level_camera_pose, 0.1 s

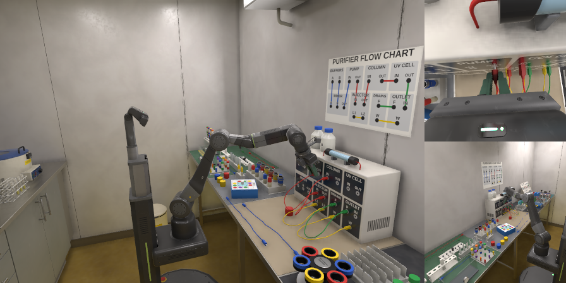R 484 459 1167, 47 87 13, 27 0 -96, 13. Base. Camera 683, -1 23 97, 100 4 0
R621615542547587513527500404013 B500500500

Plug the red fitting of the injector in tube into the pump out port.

R623615542549586513526500404000
